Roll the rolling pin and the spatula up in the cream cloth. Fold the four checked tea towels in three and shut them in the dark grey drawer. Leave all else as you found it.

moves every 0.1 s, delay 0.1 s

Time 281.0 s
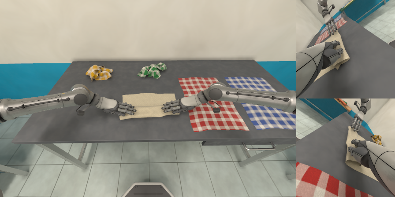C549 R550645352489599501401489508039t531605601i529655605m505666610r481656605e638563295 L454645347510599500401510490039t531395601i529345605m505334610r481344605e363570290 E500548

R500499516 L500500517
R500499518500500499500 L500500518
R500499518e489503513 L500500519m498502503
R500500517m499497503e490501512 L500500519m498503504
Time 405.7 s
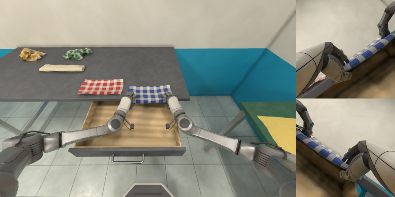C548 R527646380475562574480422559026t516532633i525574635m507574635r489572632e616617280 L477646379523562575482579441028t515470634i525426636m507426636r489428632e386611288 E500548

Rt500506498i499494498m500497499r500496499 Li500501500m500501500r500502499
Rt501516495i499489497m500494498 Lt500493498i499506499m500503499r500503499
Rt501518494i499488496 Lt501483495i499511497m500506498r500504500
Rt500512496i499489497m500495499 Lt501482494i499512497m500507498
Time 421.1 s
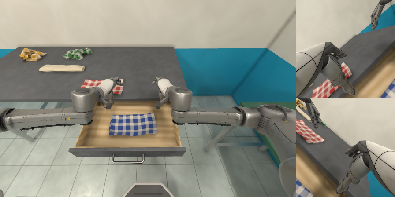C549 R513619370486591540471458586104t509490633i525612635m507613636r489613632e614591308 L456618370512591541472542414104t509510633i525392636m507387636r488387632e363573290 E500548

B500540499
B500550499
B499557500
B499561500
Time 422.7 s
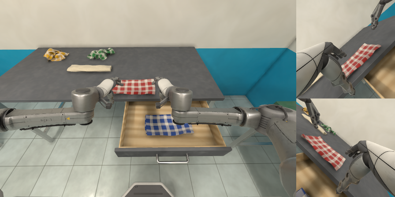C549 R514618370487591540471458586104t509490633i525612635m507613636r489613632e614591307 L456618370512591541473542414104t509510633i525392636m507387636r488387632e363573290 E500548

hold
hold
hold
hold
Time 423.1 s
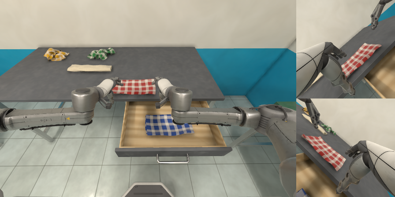C549 R514619370487591540471458586104t509490633i525612635m507613636r489613632e614591308 L456618370512591541473542414104t509510633i525392636m507387636r488387632e363573290 E500548

R496507506502500501500 L496507507502500499500
R490516515504500501500 L491516515504500499500
R486525522505500502500 L486525522504500499500
R484529526505500502500e479520501 L484528526504500498500
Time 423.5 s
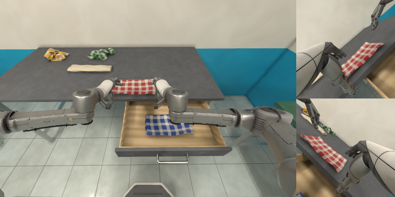C549 R511623375486589543471454584104t509490633i525612635m507613636r489613632e612595308 L454623374513589544473545415104t509510633i525392636m507387636r488387632e364576289 E500548

R483531527505500502500e477520501 L484530527505500498500
R484530525505500502500e476521499 L485530525505500498500
R488528519506500502500e479522496 L489529519505499498500
R492525513506499502500 L492525513505499499500
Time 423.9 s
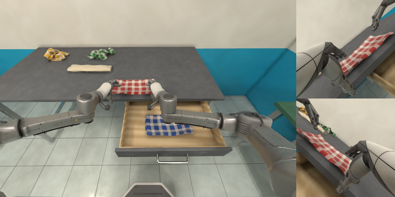C549 R504637386484586549473448581104t509490633i525612635m507613636r489613632e602603307 L447636386516586549474551418104t509510633i525392636m507387636r488387632e366587285 E500548

R497522506 L496521506
R500519501501500501500 L500518501e509517496
R501517499 L501516499e508514497
R501515499 L501515498e507513497
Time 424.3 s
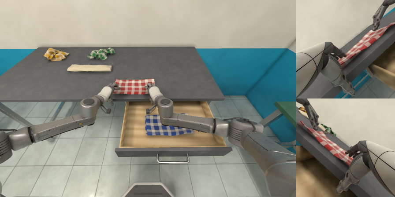C549 R502646389482583553473444579104t509490633i525612635m507613636r489613632e597610304 L446646389516584552475554420104t509510633i525392636m507387636r488387632e370597282 E500548

R501511499 L500511499e506510498
R501507499t500502501i500498501m500498500r500498500 L501507499t500498501i500497499m500502500r500502500e505508499
R500503498501500501500 L501504498501500499500m500503500e504507497
R500501498502500501500t500503501i500496501 L501503498502500499500t501496501m500502500e504508496
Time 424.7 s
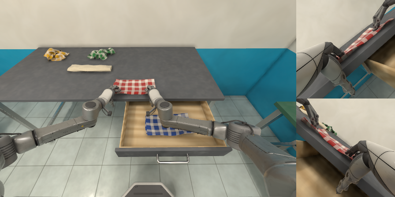C549 R502650389482583553473444578104t509491633i525612635m507613635r489612632e596613303 L446650389516584553475555420104t509509633i524390635m507387636r488388632e372602281 E500548

R500500498502500500500t500503500i500496500m500495500r500497500 L501502498i501503500m500505500r500503500e504508496
R500500497502500501500t500503501i500499501m500499500r500496500 L501501497502500500500t500496501i500502501m500502500r500505500e503508495
R500500495502500501500t500499500i500503499r500500499 L502500496502500499500t500500499i501498500m500501500r500500499
R500500495502500501500t500502500m500497500r500498500 L502500495502500499500t500497499m500503500r500502500
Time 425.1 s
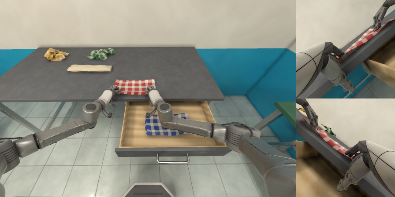C549 R502650389481581556474441577100t509495634i525610636m507611635r489608632e596614301 L446650388517581556476558422099t509505634i524390636m507389635r488392632e373605278 E500548

R499499496502500501500m500495500r500495500 L502499495502500499500m500505500r500504500
R499499496502500501500t501504500m500495500 L502498495502500499500t501496500m500507500r500506500
R499498495503500501500t501506500m500495500r500495500 L502499495502500500500t501496500r500505500
R500498496m500495500r500495500 L502499496503500500500t501495500m500505500r500505500
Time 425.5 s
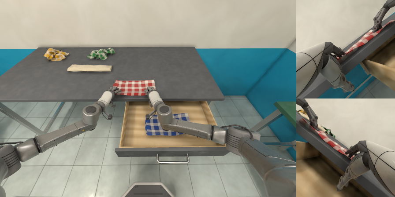C549 R501650387480579558475438575097t510497634i525612635m507607635r489604631e596616299 L446650386518579558477561424095t510501634i525388635m507393635r488396631e374608275 E500548

R500499496502500501500m500495500 L501499497503500499500m500506500r500504500
R500499496503500501500t501503498m500495500r500496500 L501499496502500499500t501496500m500505500r500505500
R500499496503500501500t500501499m500495500r500496500 L502499496502500499500m500506500
R500498496t501503500m500495500r500496500 L502498496503500499500t501496500m500505500r500505500
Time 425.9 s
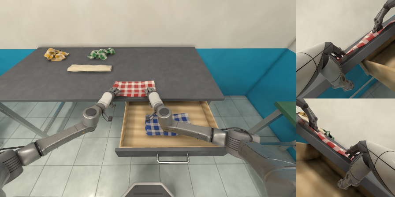C549 R501650386479576561476435572087t511503634i525612635m506601635r489598631e596618297 L447650385519577561477564426087t511496634i525388635m507398635r488401631e376612271 E500548

R500498496502500501500t501505500m500495500r500496500 L501498496503500499500t501496500m500505500r500504500
R500498497503500501500m500495500r500496500 L501498496t501496500m500505500r500505500
R499498497503500501500t501504500m500495500r500497500 L502499497502500499500t501496500m500505500
R500499497502500501500t501504500m500495500r500496500 L502498497503500499500t501496500m500505500r500505500
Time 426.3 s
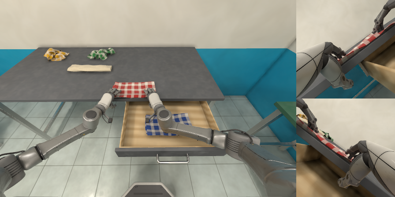C549 R501649385478574564476432570080t512508634i525612635m506596635r489593631e596620296 L447649384520575564478567429080t512491633i525388635m507403635r489406631e377615268 E500548

R500499497502500501500t501504500m500495500 L501499497503500499500t501496500m500505500
R500499497503500501500m500495500 L501499498503501500500m500505500
Rt500504500i500494501m500499500r500505500 L501499499m500505500
Rt501512499i499489502m500497499r500505500 Lt500497500i499505501m500501500r500494500
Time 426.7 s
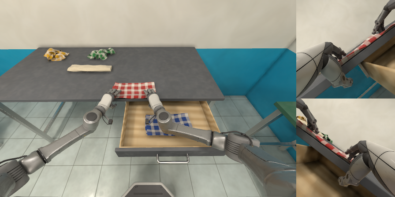C549 R500649384477571567477430567074t512512634i525612635m506592635r489590631e595621294 L448649384521572567478570432073t512487633i525388635m507407635r489410631e380619265 E500548

Rt500501500i500496500m500497500r500498500 Lt500489500i499510503m500503500
Rt499497500i500498499 Lt500501500i500504500r500502500
Ri500496499 Li500504499m500504500
Ri500492500 Lt499506500i500505498
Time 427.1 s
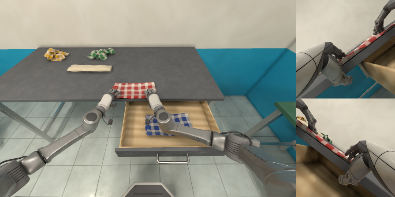C549 R500649384477571567477429567067t513515634i525604635m506591635r489590631e595621294 L448649384521572567478570432065t513483634i525396637m507408635r489408631e380619264 E500548

Ri500490500 Li500504498
Ri500490500 Li500505499
Ri500495500 Li500507500
Rt500502500i500499500m500499500r500499500
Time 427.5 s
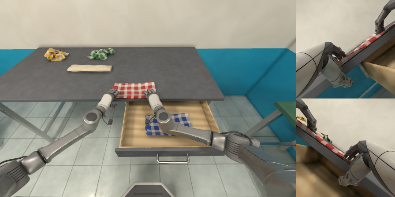C549 R500649384477571567477429567062t512513634i525592635m506591635r489590631e595621294 L448649384521571567478570432065t512487634i524402635m507409635r489410631e380619264 E500548

Rt501511499i500495500m500496499r500497500 Li500506500
Rt500499500i500497500m500498500r499500500e503492509 Li500505500
Rr500501500e506480521 Lt500493500r500503500
Ri500498500m500498500e507471529 Lt500500501i500501500m500501500r500501500
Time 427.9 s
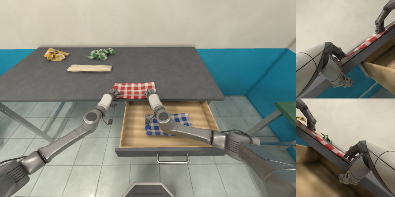C548 R500649384477571567478429567057t513517634i525590635m506590635r488588631e596620295 L448649384521571567478570432062t512487634i524408635m507409635r489410631e380619265 E500548

Re505467531 Lt500499500i500502500r500501500
Ri500497500e502466530 Lt499503500i500503500m500503500r500499500
Re498465530 Li500504500
Ri500497500m500497500e495465529
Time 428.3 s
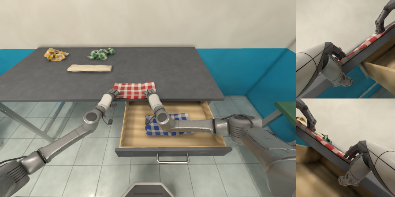C549 R500649384477570567478429567061t512513634i525590635m506590635r489589631e598607308 L448649384521571567478570432061t513486634i525409635m507409635r489411631e380619265 E500548

R501499500e494469524 Li501504500m500503500
Ri500496500e495482514 Lm500504500
Li500505500
hold
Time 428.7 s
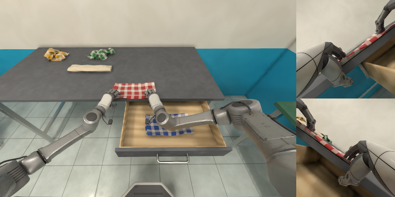C549 R501649384477571567478429567060t512513634i525589635m506589635r489589631e596595317 L448649384521571567478570432060t513486634i525410635m507410635r489411631e380619264 E500548

hold
R500500499500500500500t500502500m500497500r500499500 L501500498501500499500t500499500r500501500
R500500498501500500500t500504500m500499500r500495500 L501500497502500499500t501496500i500505500m500505500r500504500
R499499497502500500500t501512500i499493500m500497500r500494500 L501500497502500500500t500499500i500501500m500501500r500506500
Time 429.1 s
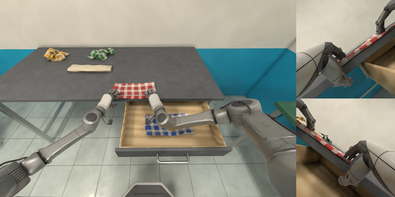C549 R501649384477570567478429567059t513514634i525589635m507589635r489589631e596595317 L448648383521570568479571433059t513486634i525411635m507411635r489411631e380620264 E500548

R499499497503499501500t500502500i500497500r500498500 L501500497502500500500t500493500i500504500m500502500r500505500
R499499497t500502500i500495500m500495500r500497500 L501499497502500499500t500499500i500502500r500501500
R499498497502500501500t500501500i500495500m500495500r500496500 L502499497502500499500t501497500i500505500m500505500r500503500
R499498496503500501500m500495500r500495500 L502498497503500499500t501496500i500505500m500505500r500505500
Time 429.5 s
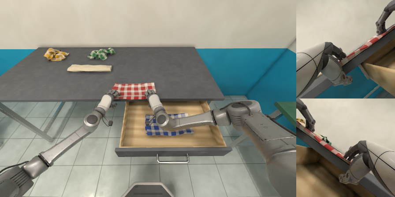C549 R500648383476568569478427564050t513519634i525586636m506585635r489584632e596596316 L448648382522568570480573435052t513482634i525413636m507413635r489416631e383623261 E500548

R500498496503500501500t501503500i500495500m500495500r500495500 L501498496503500499500i500505500m500505500r500505500
R500498496502500501500t500503500i500495500m500495500 L501498496502500499500t501496500i500505500m500506500r500505500
R499498496502500501500t500503500i500494500m500495500r500496500 L502498496502500499500t501497500i500506500m500506500r500505500
R499498496t500503501i500494500m500494500r500497500 L502498496502500500500t501497500i500506500m500506500
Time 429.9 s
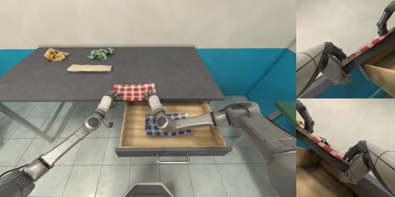C549 R500647382475565572479424561041t514523634i525580636m506580636r489578632e595597316 L448647381523565573481576438042t514477634i525419636m507419636r489421631e384625258 E500548

R500498495502500500500t501503501i500494500m500494500r500496500 L501498495502500500500t501497500i500506500m500506500r500504500
R500498494502500500500t501504500i500494499m500494499 L501498494t501496500i500507499m500506499r500504500
R500498494t500505499m500497499r500496500 L501498493501500499500i500507499m500507499r500504500
R500498494501500501500t501513497i499491498m500495499r500494500 L501498494501500499500t501496500m500506499r500504500
